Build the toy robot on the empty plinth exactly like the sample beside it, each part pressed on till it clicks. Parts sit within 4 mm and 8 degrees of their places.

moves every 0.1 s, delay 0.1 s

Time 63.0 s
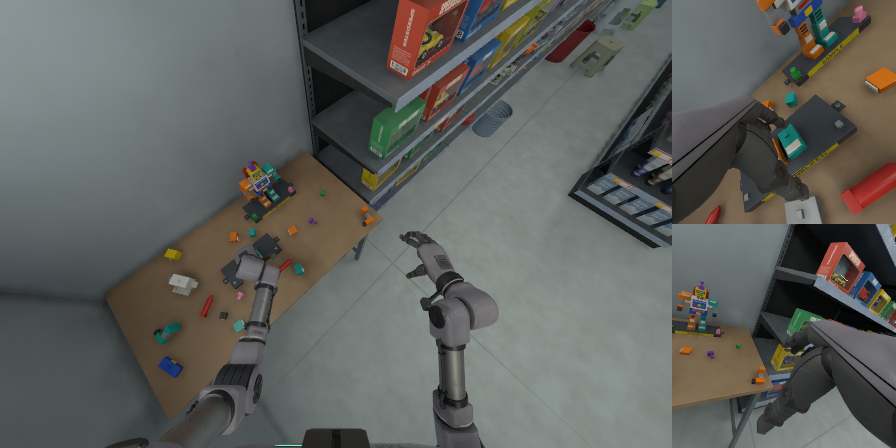C566 R554662293471590531493465593096t515488623i526605624m505606625r484606622l460602603e562650178 L417726306500600492553493415054t515501624i525406627m505457574r489460566l473463559e441653212 E500566

L491498485494530501500t500489500i499505499
L492497487496531501500t500493500i499507500
L493497489499532501500t500495500i499509500
L494497490502531502500t500496500i499505500
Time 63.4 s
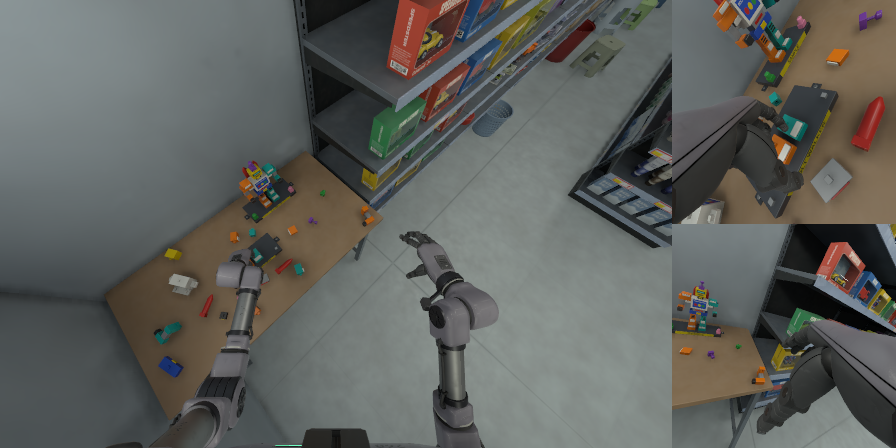C566 R554662293471590531493465593096t515488623i526605624m505606625r484606622l460602603e562650178 L414726301495599486518487403040t515490624i524413626m505457574r489460566l473463559e435653207 E500566

L495497492504531502500i500504500
L497496495505530503500i500504500
L497496498507529504500t500502500i500501500
L499495499509528504500t501485498i499516497m500500498r500500499l500500499
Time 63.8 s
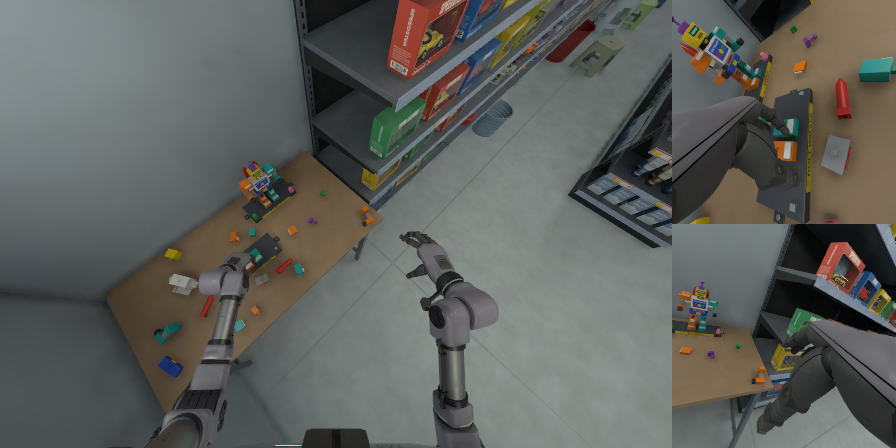C566 R554662293471590531493465593096t515488623i526605624m505606625r484606622l460602603e562650178 L412724298485599497469492405033t515486624i523420626m505457574r489460566l473463559e424651201 E500566

L500495500511528504500t500500501i500502500m500499500r500500501l500500501
L501494501513528505500t500493499i499507499m500499500r500501500l500500501
L502493503515527506500t500506500i501493501m500500501r500500501
L503493504516526507500t500504500
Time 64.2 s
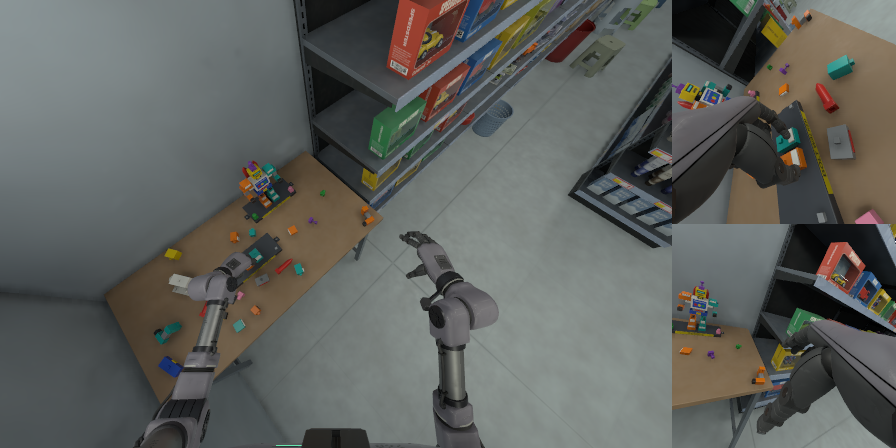C566 R554662293471590531493465593096t515488623i526605624m505606625r484606622l460602603e562650178 L411722299482597516439502421025t515481624i523427625m505456574r489460566l473463560e419649198 E500566

L504493505517524507500
L505492506518523507500
L506493505520522508500
L506494505519520508500
